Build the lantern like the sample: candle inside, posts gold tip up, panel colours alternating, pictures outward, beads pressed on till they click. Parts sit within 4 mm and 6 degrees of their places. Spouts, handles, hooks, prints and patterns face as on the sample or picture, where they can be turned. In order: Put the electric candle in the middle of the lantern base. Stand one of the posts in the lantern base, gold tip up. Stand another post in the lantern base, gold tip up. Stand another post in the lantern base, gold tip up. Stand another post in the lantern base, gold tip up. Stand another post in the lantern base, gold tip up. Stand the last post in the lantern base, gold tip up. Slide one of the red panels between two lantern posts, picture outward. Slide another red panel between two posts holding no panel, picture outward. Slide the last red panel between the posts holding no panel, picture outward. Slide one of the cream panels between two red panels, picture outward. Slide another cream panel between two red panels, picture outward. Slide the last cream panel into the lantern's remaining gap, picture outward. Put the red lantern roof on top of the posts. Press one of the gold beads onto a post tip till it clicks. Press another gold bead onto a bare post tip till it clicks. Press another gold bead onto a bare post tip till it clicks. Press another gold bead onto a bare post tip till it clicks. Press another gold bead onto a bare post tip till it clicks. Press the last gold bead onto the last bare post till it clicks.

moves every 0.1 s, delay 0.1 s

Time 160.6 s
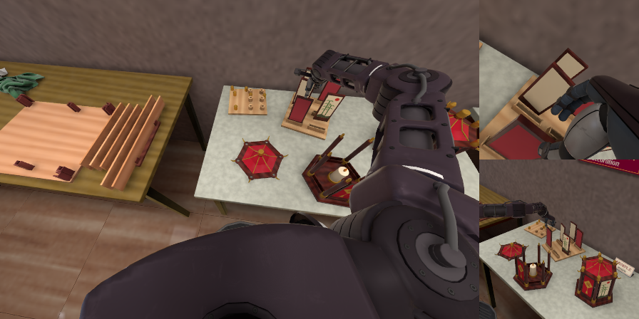C562 R580617396500600500540500592034t512516605i520562605m506563605r491534555l482533550e586552311

hold
R500499497
hold
R500498497
hold
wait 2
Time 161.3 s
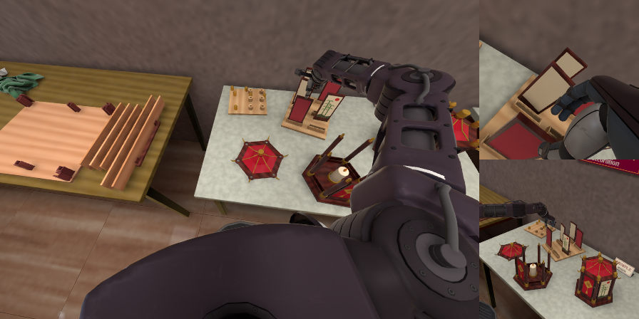C562 R580617395500600500540500592034t512516605i520562605m506563605r491534555l482533550e587552311

R499506499t500505500i500495500m499495500
R498513499
R498518499t500505500i500495500m500495500
R499520499t500504500i500495500m500495500
R500518498t500504500i500495500m500495500
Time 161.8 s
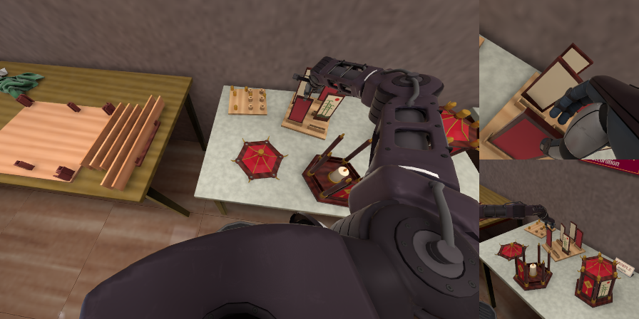C562 R580623395500600500540500592024t513521605i520557605m505557605r491534555l482533550e585554311

R499513498t500504500i500495500m500495500e495506503
R499507499t500504500i500495500m500495500e496502502
R499504499t500505500i500495500m500495500
Rt500505500i500495500m500495500
Rt500505500i500495500m500495500
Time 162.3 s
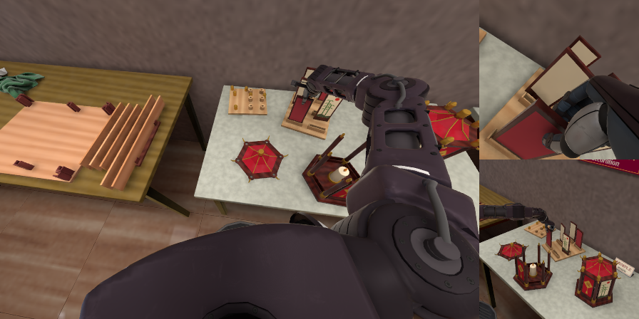C562 R580628395500600500540500592010t513527605i520549605m505549605r491534555l482533550e583557312

Rt500501500i500494500m500494500
Rt500504499i500498499m500498499l501500500
Rt501510497i499497498m500497498r500500499l501500499
Rt501516494i499496497m500496497r500500497l501500498
Ri499494498
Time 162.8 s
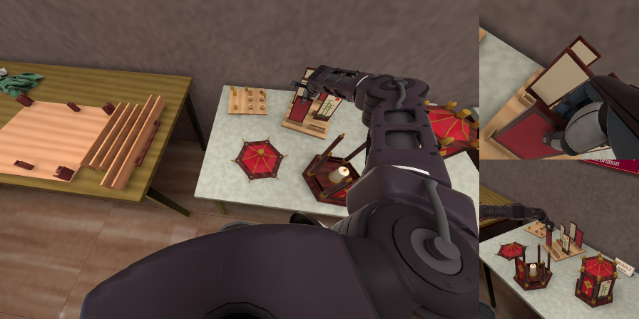C562 R580628395500600500540500592006t513528605i520547605m505547606r492534554l482533549e583557312

Rt501515495i498492497m499493496l501500498
Rt501514495r500500498l501500498
Rr500500498
Rr500500498l500500498
hold
Rr500500498l500500498
R499496499t501512497i499494498m500494498r500501498l500501498
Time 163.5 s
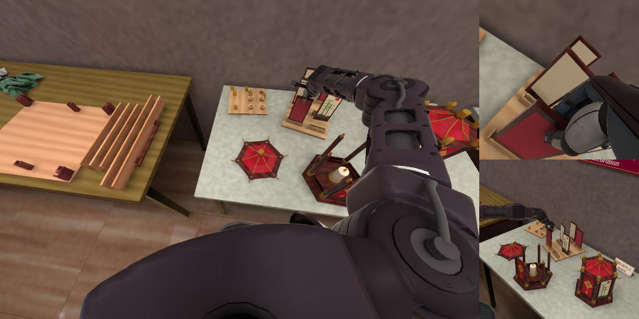C562 R580628395500600500540500592005t513529604i520547605m505547605r492534550l482533545e583557312

R499491499t501511497m500495498
R499486498t501510497i499495498m500496498r500501499
R499481498t501509497r500501499l500501500
R499479499t501508497
R499480499i499496499
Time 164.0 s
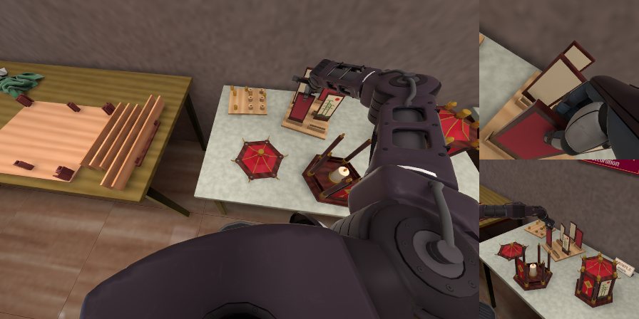C562 R580622395500600500540500592005t512529605i520547605m505547605r492535548l482534543e585554311

R499484499t501508498
R499487498i500496499m500497499r500500501
R499491498l500500501
R499494499
R499496499t501507498m499496498
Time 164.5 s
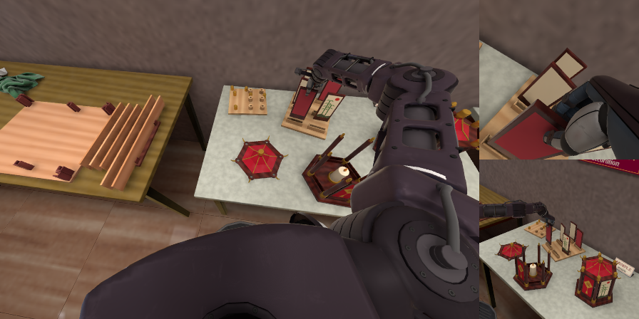C562 R580616395500600500540500592006t513529605i520547606m506547606r492535549l482535544e587551311

hold
hold
hold
B502504500
B506516501
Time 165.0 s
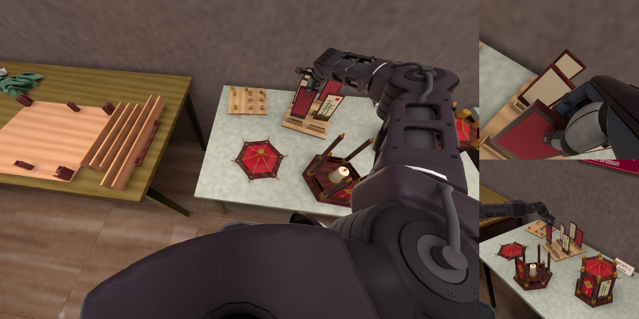C562 R580615395500600500540500592006t513529605i521547606m505547605r492535549l482535544e587551310

B511529502
B513534502
B511530502
B506516501
R507501498500500501500
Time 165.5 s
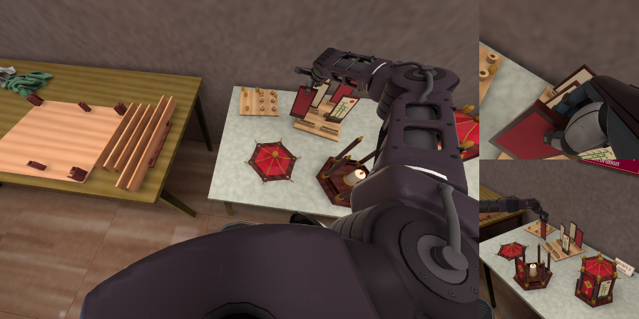C562 R581615395501600500540500592006t513529605i521547606m505547605r492535549l482535544e590550310

hold
hold
hold
hold
hold
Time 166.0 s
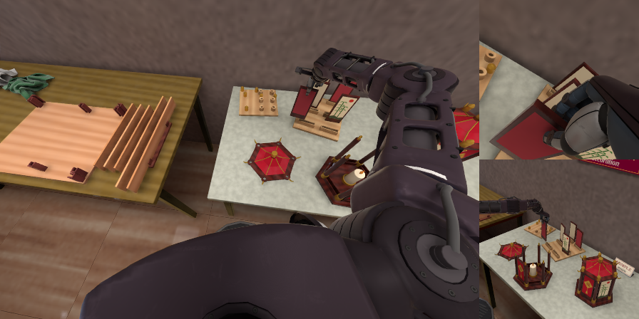C562 R580615395500600500540500592006t513529605i521547606m505547605r492535549l482535544e587551310

R500499498
hold
hold
hold
hold
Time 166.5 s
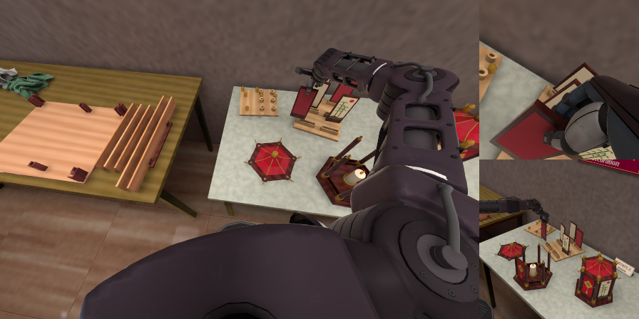C562 R580615395500600500540500592006t513529605i521547606m505547605r492535549l482535544e587551310

B503507500
B507520499
B512532498
B513534499
B509525499
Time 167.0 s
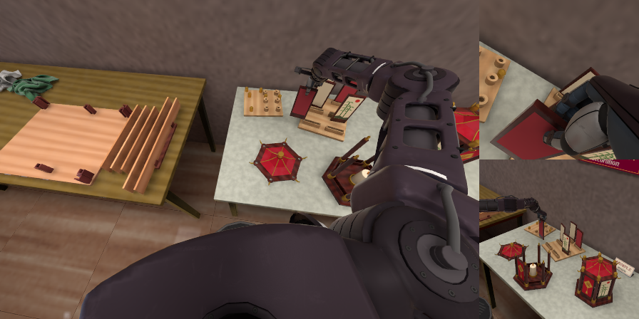C562 R579615395500600500540500592006t513529605i521547606m505547605r492535549l482535544e588551310

hold
R509501497
hold
hold
Rt502507498i498495498m500497499
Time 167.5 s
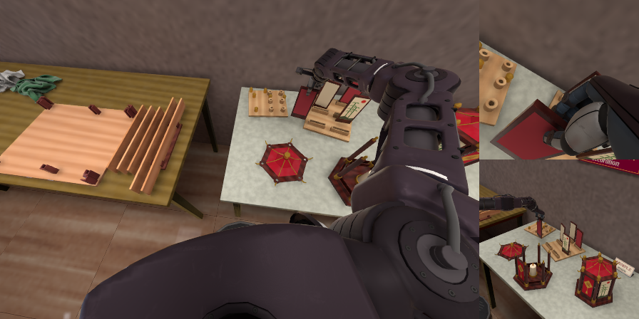C562 R580616395499600500540500592006t513529605i521547606m505547605r492535549l482535544e586551311

hold
hold
hold
hold
hold
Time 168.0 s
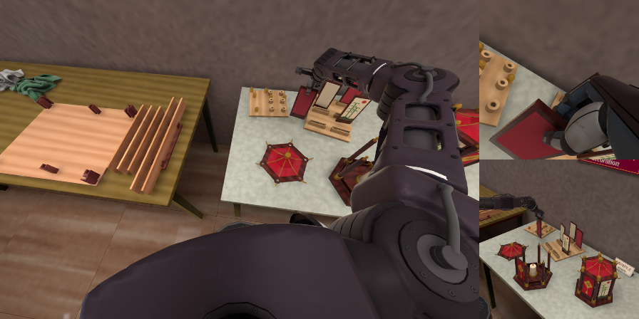C562 R580615395500600500540500592006t513528605i519547605m505547606r492535549l482535544e587551310

hold
R504495495500501500500
R512492491500503500500
R522486486500505500500
R529481481500506500500
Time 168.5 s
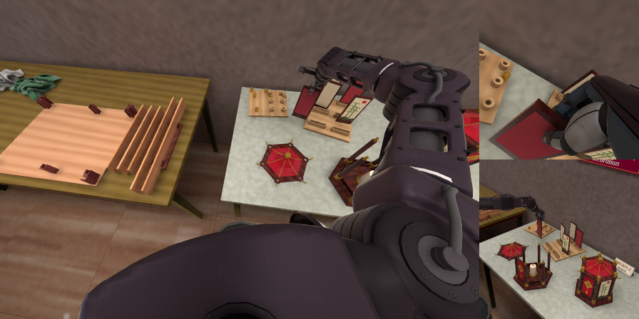C562 R584613393500600500542500591006t513528605i519547605m505547606r492535549l482535544e589550309

R536476476500508500500t500508498i500496499
R541474473500509500500
R544473472500510500500
R544473472500510500500
R543472471500510500500
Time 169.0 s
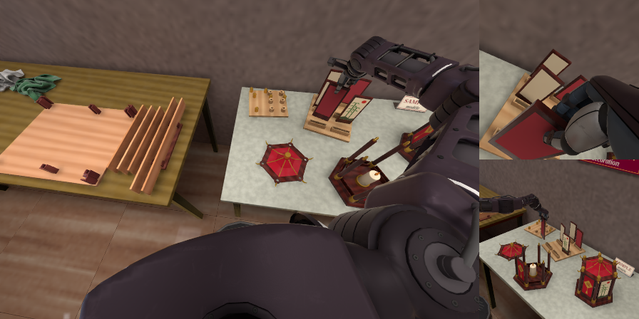C562 R604601381500600500556500583006t513529605i520547606m505547606r492535549l482535544e602545297

R542472470500510500500
R541472468499510500500
R540472466499510500500
R537473465500510500500
R536473464500510500500
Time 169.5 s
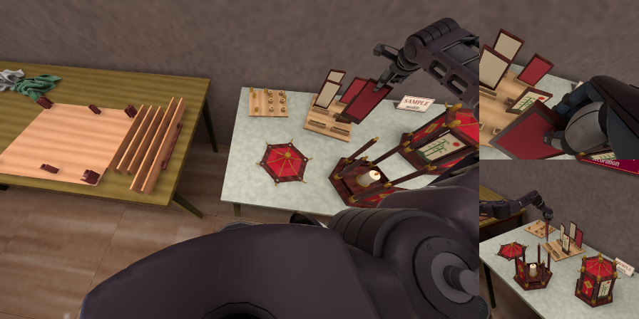C562 R625587365499600500569500572006t513529605i520547606m505547606r492535549l482535544e612544281

R535472462499510499500
R532473463499509499500
R521481473500507500500
R511489484500504500500
R506495491500502500500
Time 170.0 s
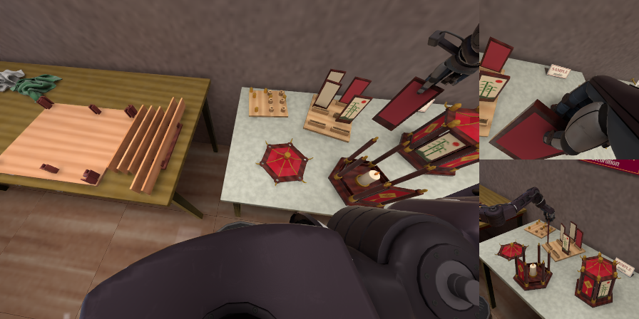C562 R640576349499600501579500561006t513529605i520547606m505547606r492535549l482535544e618545268

R505496492499502500500
R505494492499502500500e501498496
R505493491500502500500
R504494491500502500500
R504494491500502499500
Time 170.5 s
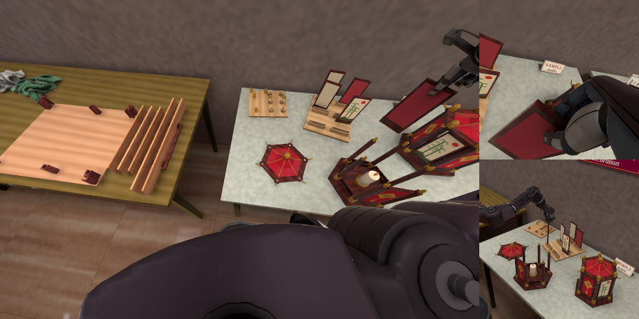C562 R644574344499600500581501558006t513529605i520547606m505547606r492535549l482535544e618546264

R505494492500502499500
R507492490500503500500
R514486478500505500500
R522478464500508500500e502475473
R528472456500510500500e500468468
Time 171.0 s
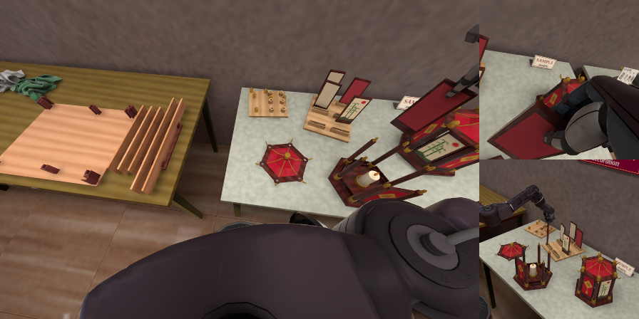C562 R649569336500600500585500553006t513529605i520547606m505547606r492535549l482535544e619542259

R528474456500510500500e497465471
R523492464500509500500e495470473
R517511473500508500500e495476481
R510523485500507500500t502507498i499495498e496485490
R503525495500505500500e498494499
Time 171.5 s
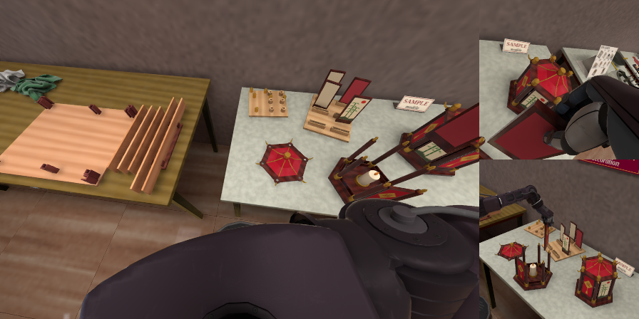C562 R661565318499600501592500538006t513529605i520547606m505547606r492535549l482535544e618526245

R499521500500504500500e500501503
R498515500
R498509500500501499500
R498505500499501499500
hold
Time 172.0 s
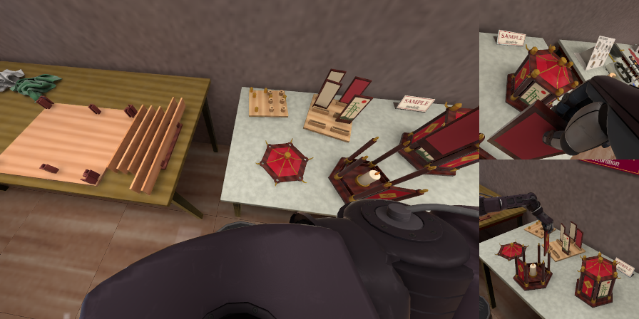C562 R662573318500600501594500534006t513528605i520546606m505547606r492535549l482535544e617524244

hold
hold
hold
hold
R498500501
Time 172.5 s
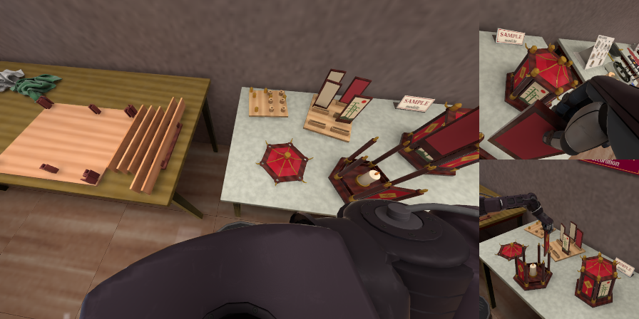C562 R662573318500600500594500533006t513528605i520546606m505547606r492535549l482535544e617524245

R498500502
hold
hold
hold
R499505500500501500500
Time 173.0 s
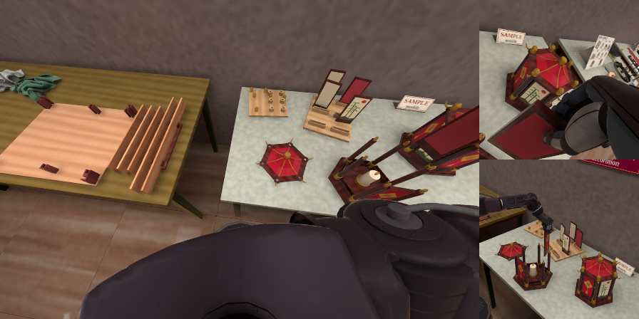C562 R662574318500600500594500533006t513528605i520546606m505547606r492535549l482535544e617525245

R499512500500502500500
R499523500500503500500
R499531500
R499539500499501500500
R498544500
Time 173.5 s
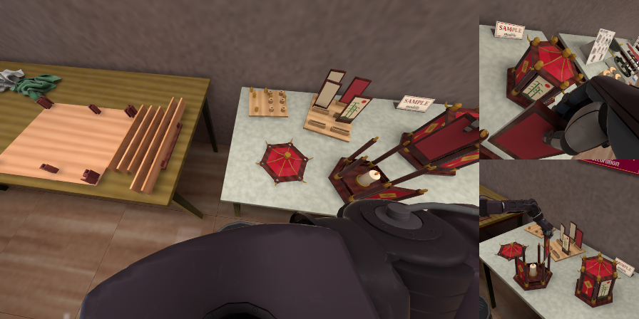C562 R662584318500600500595500530006t513528605i520546606m505547606r492535549l482535544e618526247

R498546500
R498546500
R499543500
R499539500
R498531500
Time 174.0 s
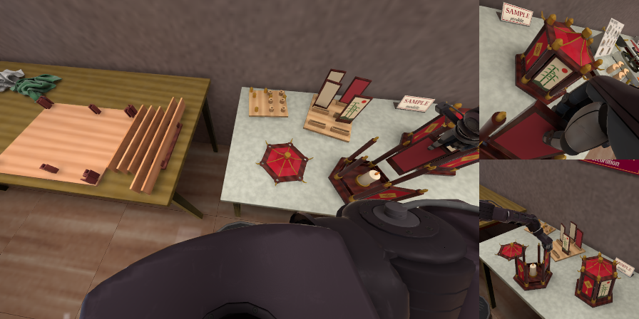C562 R662607318499600499595501530006t513528605i520546606m505547606r492535549l482535544e619533252

R498524500
R499517500
R499512500
R499506500
R498503500
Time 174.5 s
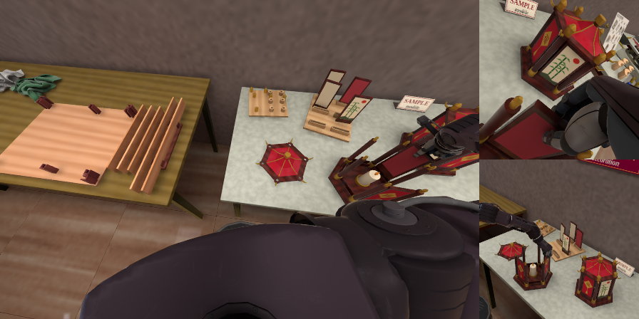C562 R662618318499600499595501530006t513528605i520546605m505547606r492535549l482535544e619538256

hold
hold
R499499500
hold
hold
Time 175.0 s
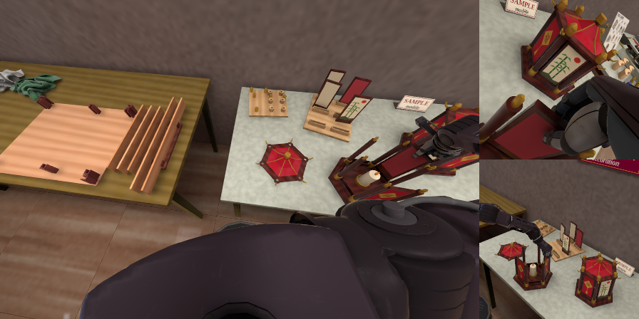C562 R662619318500600499595501530006t513528605i520546605m505547606r492535549l482535544e619538257

R499500500
R499502500500500499500
R499503499
R499504499
R499504500
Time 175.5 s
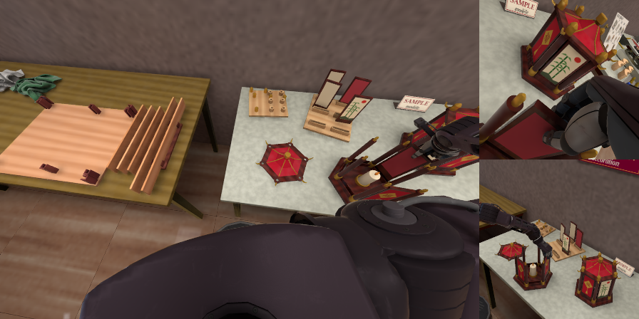C562 R662620318500600499595500530006t513528605i520546605m505547606r492535549l482535544e619538257

R499504500
R498504500
R498504500
R499504500
R499505500
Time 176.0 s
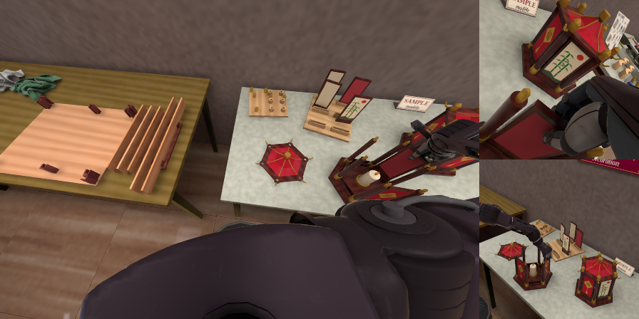C562 R662622318500600499595500530006t513528605i520546605m505547606r492535549l482535544e619539258

R499505500
R499504500
R499504500
R498504500
R498504500
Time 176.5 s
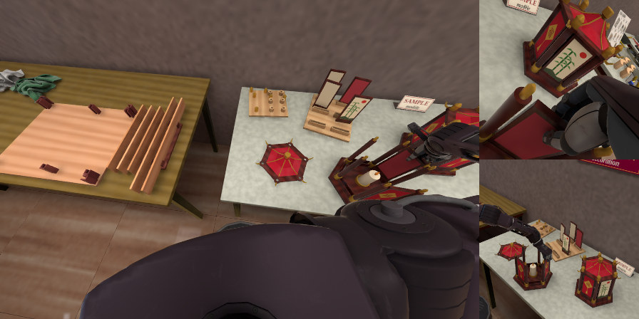C562 R662625318500600499595500530006t513528605i520546605m505547606r492535549l482535544e619541259

R499503500
R499502500
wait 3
Rt500504499i499498499m500498499
Rt500499500i500499500m500499500
Rt500498500i500502500m500502500
Rt500496500i500504500m500505500
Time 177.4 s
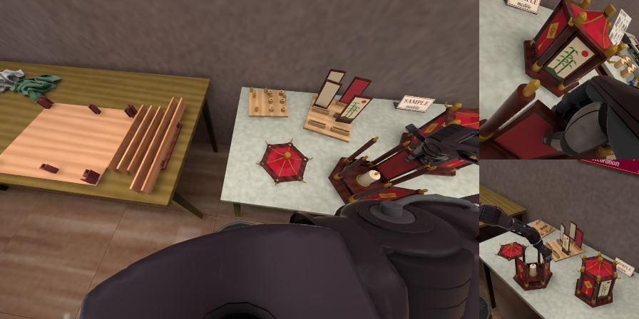C562 R662626318500600499595500530007t513527605i520547606m505547606r492535549l482535544e619542260

Rt500491500i500512500m500512500r500500502l500500501
Rt500489500i500515500m500514500r500498503l500500502
Rt500492500i500511500r500498503l501498504
Rr500498503
Rr500500502l500500501
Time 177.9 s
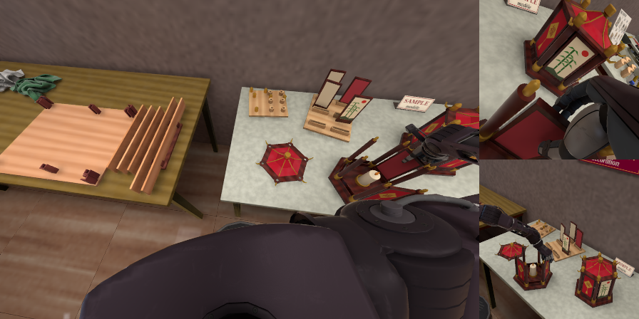C562 R662626318500600499595500530033t513516605i520562606m505562606r492533552l482533547e619542260

Rr500500502l500500502
Rt500500499
Rr500500501
Rr500501501
hold
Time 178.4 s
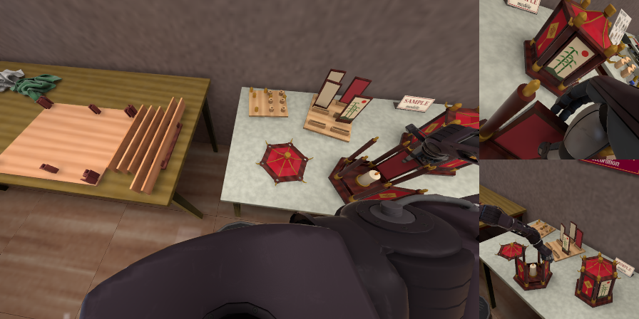C562 R662626318500600499595500530035t513516604i520563606m505563606r492533555l482533550e619542260

R499498500
hold
R498495500
R498490500
R498483499
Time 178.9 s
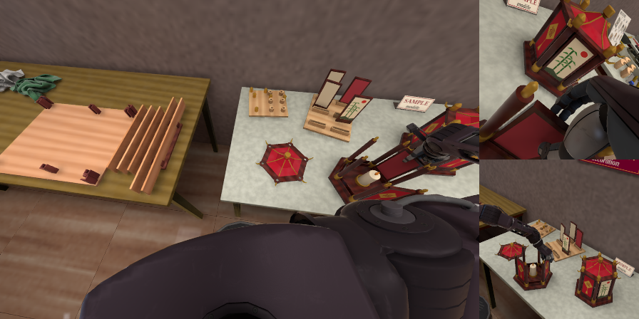C562 R662625318500600499595500530035t513516604i520563606m505563606r492534555l482533550e619541260

R499477499
R499469500
R499460500
R499455500
R498455500
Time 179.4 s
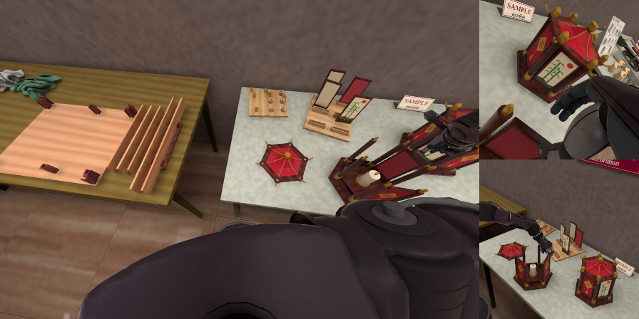C562 R662610318500600499595500530035t513516604i520563606m505563606r492534555l482533550e619535255

R498461500
R499469500
R499478500e500498494
R499484500
R499489500
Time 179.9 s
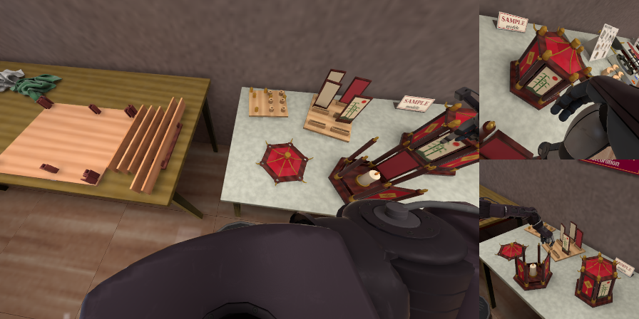C562 R662594318500600499595500530035t513516604i520563606m505563606r492534555l482533550e619529249

R499493500
hold
hold
hold
hold
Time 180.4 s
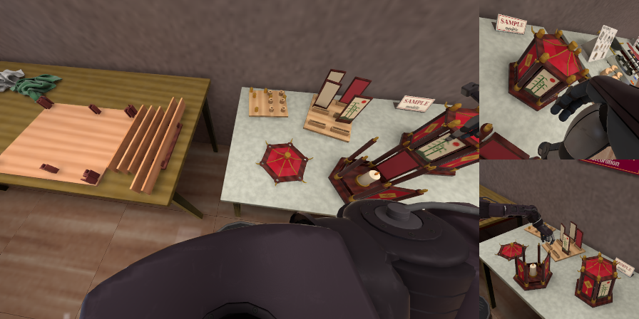C562 R662591318500600499595500530035t513516604i520563606m505563606r492534555l482533550e618529248

R498499500 B501497500
B505487500
B509475500
B512465500
B514459501
